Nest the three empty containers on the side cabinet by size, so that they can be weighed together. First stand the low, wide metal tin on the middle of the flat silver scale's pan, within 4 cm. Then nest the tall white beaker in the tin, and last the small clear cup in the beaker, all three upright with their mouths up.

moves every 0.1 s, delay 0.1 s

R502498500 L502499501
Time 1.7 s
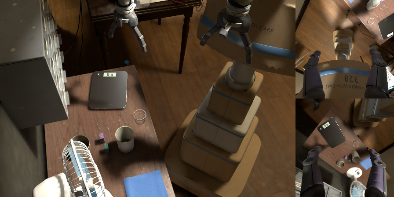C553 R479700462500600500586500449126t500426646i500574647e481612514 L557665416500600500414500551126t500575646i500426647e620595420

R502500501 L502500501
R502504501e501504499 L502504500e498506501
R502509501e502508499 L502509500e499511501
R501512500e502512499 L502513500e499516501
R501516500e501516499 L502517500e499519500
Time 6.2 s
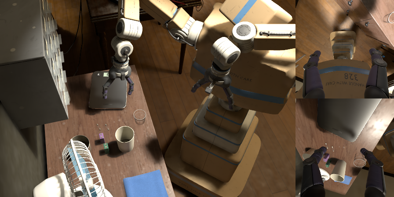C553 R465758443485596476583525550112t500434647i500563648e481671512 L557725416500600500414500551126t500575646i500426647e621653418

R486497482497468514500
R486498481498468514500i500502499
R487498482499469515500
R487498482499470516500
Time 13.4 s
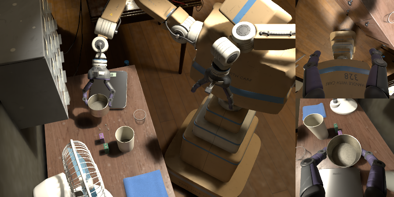C553 R448759442501567426400500499078t500451646i500545647e482677527 L557725416500600500414500551126t500575646i500426647e621653418

R505498536500491500500e506479476
R504498525500494500500e501492485
R503498515e499497492
R502499507
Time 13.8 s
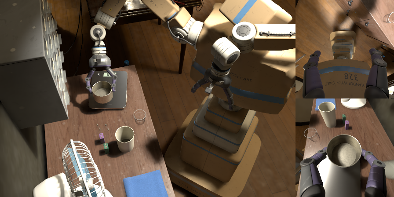C553 R450758453507567426400500490078t500451646i500545647e484670520 L557725416500600500414500551126t500575646i500426647e621654418

hold
hold
hold
R503498513e500498495
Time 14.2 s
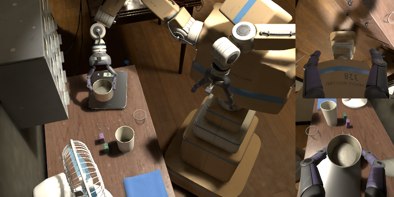C553 R450758454508567426401500490078t500451646i500545647e484670520 L557725416500600500414500551126t500575646i500426647e621654418

R505501526e499496489
R506511531e489504477
R505522530500500500500e477518466
R503527519e473528465
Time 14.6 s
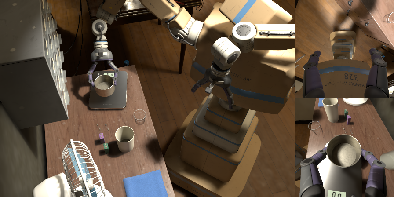C553 R451763466507567426400500490078t500451646i500545647e480672511 L557725416500600500414500551126t500575646i500426647e621654418

R502525508500500500500e476530472
R502517502e484523482
R502509500e491514491
R502503500e496507497
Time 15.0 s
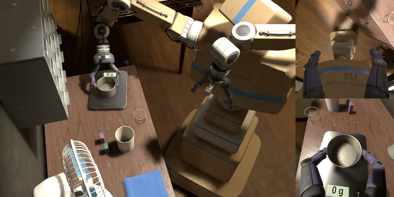C553 R451772468507567426400500490078t500451646i500545647e473681502 L557725416500600500414500551126t500575646i500426647e621654418

hold
hold
hold
hold
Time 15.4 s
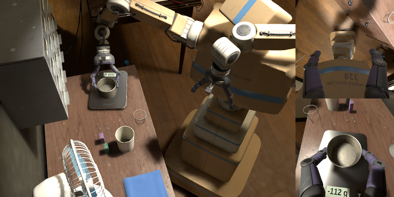C553 R451772468507567426400500490078t500451646i500545646e473681502 L557725416500600500414500551126t500575646i500426647e621654418

Rt500506500i500491500
Rt500502500i500497500
Rt500499500i500501500
Rt500497500i500503500
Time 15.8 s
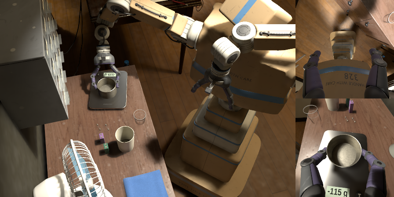C553 R451772468507567426400500490080t500450646i500546647e473681502 L557725416500600500414500551126t500575646i500426647e621654418

Rt500495500i500505500
Rt500485500i500517500
Rt500489500i500514500
hold
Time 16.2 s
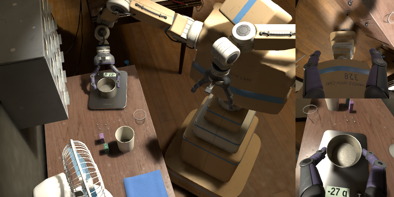C553 R451772468507567426400500490100t500440647i500557647e473681502 L557725416500600500414500551126t500575646i500426647e621654418

hold
hold
hold
hold
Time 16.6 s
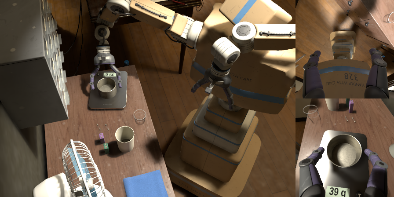C553 R451772468507567426400500490108t500437646i500562647e473681502 L557725416500600500414500551126t500575646i500426647e621654418

R502496500
R502487500e505491503
R503477497e512480505
R507468487501500500500e520470501
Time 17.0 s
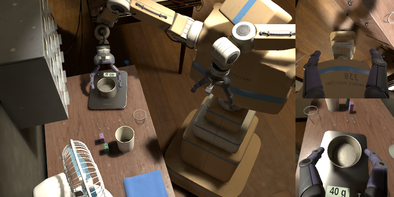C553 R451769467507567426400500490108t500437646i500562647e475677503 L557725416500600500414500551126t500575646i500426647e621653418

R512464476502500500500e526465493
R516470466503500500500e530465501
R519477460503500500500e531470523
R521480458503500500500e526480532
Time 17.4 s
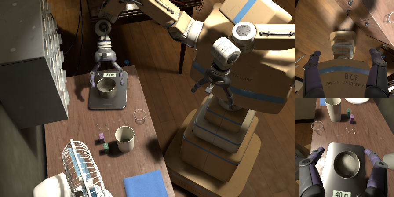C553 R456757456507569428400500491108t500437646i500562647e488662506 L557725416500600500414500551126t500575646i500426647e621654418

R520482459504500501500e517489522
R520483457504500501500e510494509
R520484456504500501500e504496499
R521485456503500500500e500498493
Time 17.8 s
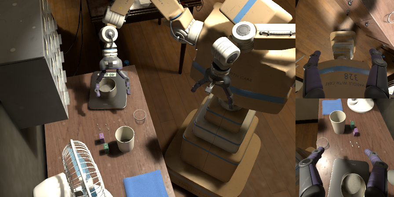C553 R466749435507573432400500490108t500437646i500562647e493659511 L557725416500600500414500551126t500575646i500426647e621654418

R521487456503500500500e496501487
R519495457503500501500e490506482
R517502458503500501500e484511478
R512509469t500501500e481514481
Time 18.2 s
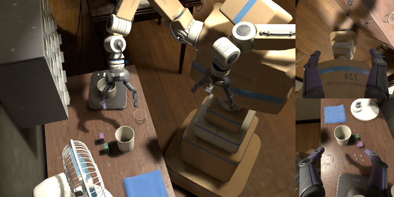C553 R473747418506576436400500491108t500437646i500562647e490660504 L557725416500600500414500551126t500575646i500426647e621654418

R507513481e482515487
R503510491e486513494
R502506496e491510498
hold
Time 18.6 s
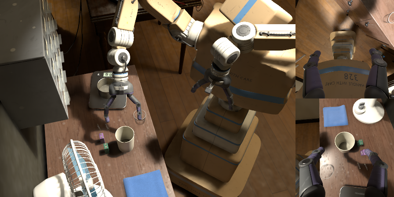C553 R474752411506577436400500491107t500438646i500562647e485665501 L557725416500600500414500551126t500575646i500426647e621654418

hold
hold
R502505495t500504500i500495500e492507494
R503512488e486515489
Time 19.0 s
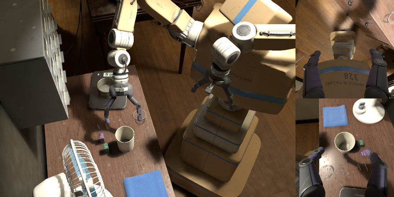C553 R475753410506577436400500491107t500438646i500562647e483666500 L557725416500600500414500551126t500575646i500426647e621654418

R503518483t500504500i500495500e483521485
R503520483t500503500i500495500e483523484
R503518484i500495500e485522485
R503513488t500498500i500499500
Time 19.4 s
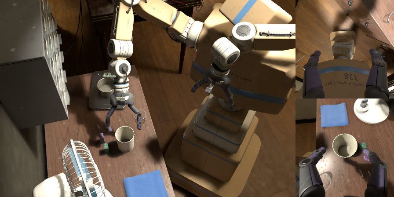C553 R475761403506577436400500491096t500443646i500555647e477675494 L557725416500600500414500551126t500575646i500426647e621654418

R503509492t500503501i500493501
R502504495t500503500i500499500
Rt500503500i500496500
Rt500506500i500492500
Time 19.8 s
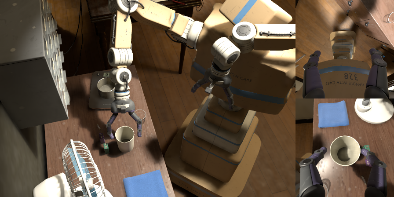C553 R476765400506577436400500491089t500445647i500551647e476677490 L557725416500600500414500551126t500575646i500426647e621654418

Rt500501500i500499500
Ri500504500
Rt500503500i500496500
Ri500496500
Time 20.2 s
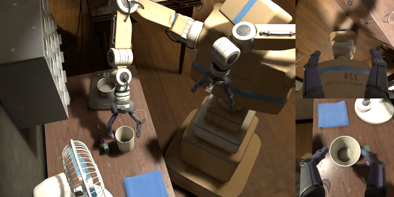C553 R476765400506577436400500491086t500447647i500550647e476677490 L557725416500600500414500551126t500575646i500426647e621654418

Rt500505500i500496500
Rt500504500i500496500
Ri500496500
Ri500496500
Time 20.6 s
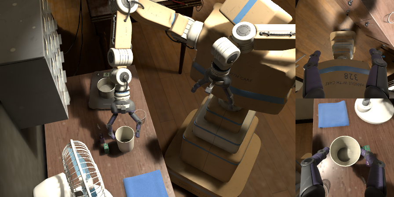C553 R476765400506577436400500491074t500453647i500544647e476677490 L557725416500600500414500551126t500575646i500426647e621654418

Rt500502500i500496500
Rt500503500i500495500
hold
Rt500499500i500499500
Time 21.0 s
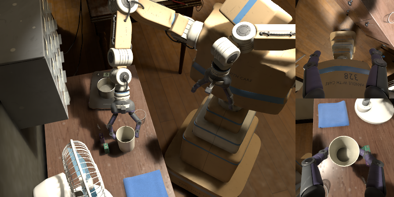C553 R476765400506577436400500491069t500454647i500540647e476677490 L557725416500600500414500551126t500575646i500426647e621654418

Rt500503499i500494499
Rt500506499i500490498
R501497500
R501490500t500508500i500489499e498502505
R501481501500501500500e498500510
R501468503500505500500e504491514
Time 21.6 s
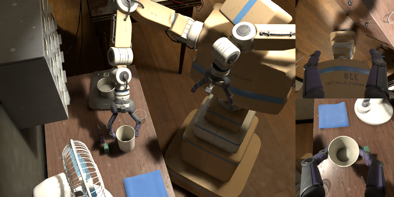C553 R476760400505577436400500492066t500456646i500539647e476677493 L557725416500600500414500551126t500575646i500426647e621654418

R501458506500509500500e512481515
R497457516500513500500
R493463527500515500500
R489476538500517500500
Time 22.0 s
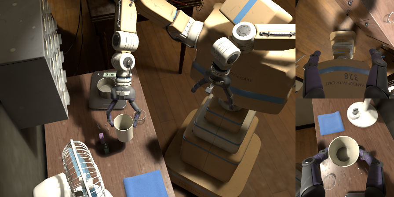C553 R474745407495576436400500509066t500456646i500539647e481669504 L557725416500600500414500551126t500575646i500426647e621653418

R487488544500517500500
R486495546500517500500
R486498547501517500500
R486498547501517500500
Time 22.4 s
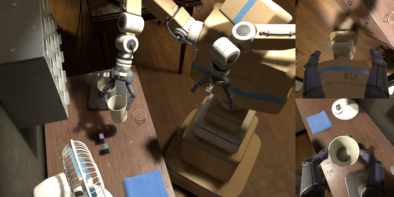C553 R467742426479576438405501533066t500456646i500539647e484671522 L557725416500600500414500551126t500575646i500426647e621654418

R486498546501517501500
R489499537501513501500
R493499526501508500500
R496499516501504500500
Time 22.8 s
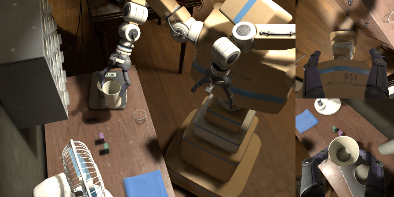C553 R462742441468576443413501550066t500456646i500539647e488674534 L557725416500600500414500551126t500575646i500426647e621654418

R498499509
R500499504
hold
hold
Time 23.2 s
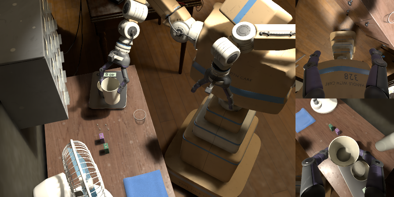C553 R461742444467576444414500551066t500456646i500539647e489675536 L557725416500600500414500551126t500575646i500426647e621654418

hold
R497498512
R492497524
R489497533e515515529
R488499537
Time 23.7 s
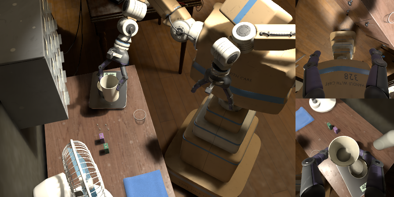C553 R457742452467576444414500551066t500456646i500539647e493680545 L557725416500600500414500551126t500575646i500426647e621654418

R488504538
R488511536501501500500
R492523525
R496533513
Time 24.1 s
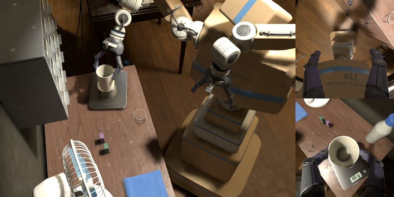C553 R452745465467576444414500551066t500456646i500539647e500686555 L557725416500600500414500551126t500575646i500426647e621654418

R499533505501500500500
R501524501
R502514500
R502507500
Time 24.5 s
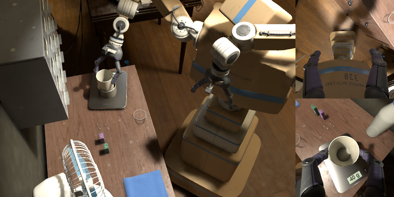C553 R451758467467577445414500551066t500456646i500539647e497690555 L557725416500600500414500551126t500575646i500426647e621654418

hold
hold
hold
Rt500504500i500494500
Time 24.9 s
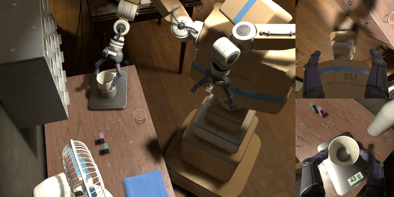C553 R452760467467577445414500551066t500456646i500539647e496690555 L557725416500600500414500551126t500575646i500426647e621654418

Rt500501500i500499500
Rt500498500i500502500
Rt500496500i500504500
Rt500489500i500513500
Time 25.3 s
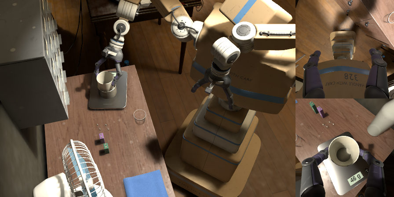C553 R452760467467577445414500551069t500455646i500541647e496690555 L557725416500600500414500551126t500575646i500426647e621654418

Rt500488500i500514500
Rt500494500
hold
Ri500501500
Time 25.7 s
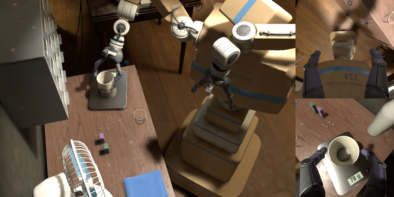C553 R452760467467577445414500551093t500444646i500554647e496690555 L557725416500600500414500551126t500575646i500426647e621654418

hold
R502492500
R502481500
R502472501
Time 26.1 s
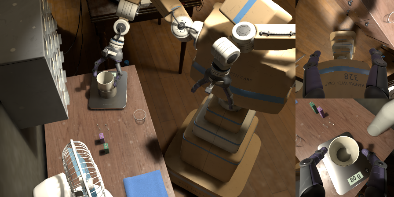C553 R452758467467577445414500551093t500445646i500554647e498689555 L557725416500600500414500551126t500575646i500426647e621654418

R501469500
R501476500
R501488500
hold
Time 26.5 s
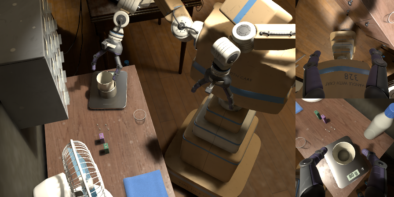C553 R452747467467577445414500551093t500445646i500554647e500686555 L557725416500600500414500551126t500575646i500426647e621654418

hold
hold
R509500492502496499500t500512500i500489500
R517502483504492498500
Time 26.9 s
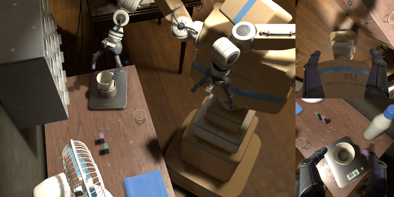C553 R453748466469578445413500549088t500448647i500552647e499685554 L557725416500600500414500551126t500575646i500426647e621654418

R523504475506489497500i500489500
R527505470507486496500t500504500i500489500
R530506467507485496500t500503500i500488500
R531507467506484496500t500504500i500488500
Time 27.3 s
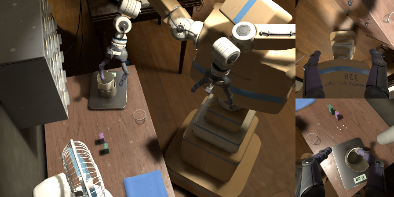C553 R463751454483584449405500532063t500458647i500538647e488684543 L557725416500600500414500551126t500575646i500426647e621654418

R531507467505484495500t500509500i500488500
R530506467504484495500t500511500i500487500e482489462
R530507467503484495500t500512500i500494500e487486461
R529509469502484495500t500513500i500494500e489488461
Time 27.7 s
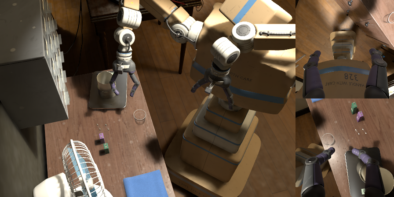C553 R476755440500588453401506510038t500469647i500524647e480679527 L557725416500600500414500551126t500575646i500426647e621654418

R522512476501490496500t500504499i500494498
R515513485t500505500i500497500
R507509494499499500500t500504499i500495499
R503504499t500507498i500492498
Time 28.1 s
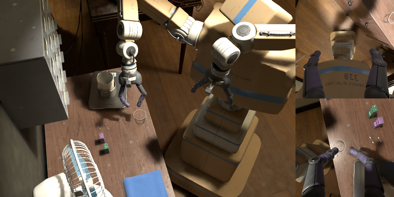C553 R483760433508589455400509501024t500478646i500519646e478677517 L557725416500600500414500551126t500575646i500426647e621653418

R501502500t500501500i500501500
R501500500
hold
hold
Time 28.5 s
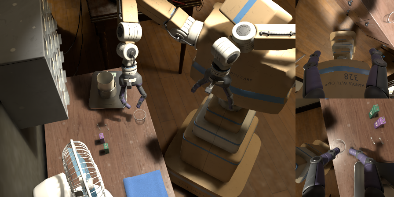C553 R483761433508589454400509501025t500479646i500520646e477677517 L557725416500600500414500551126t500575646i500426647e621653418

R502508498
R502517494
R502522493
R502521494
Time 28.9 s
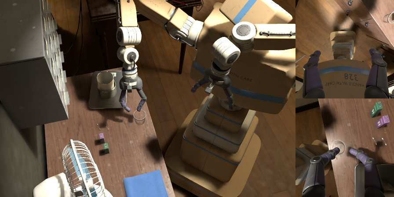C553 R483769431508589455400509501025t500479646i500521646e475679512 L557725416500600500414500551126t500575646i500426647e621653418

R502515497
R502507499500501501500
R502502499
hold
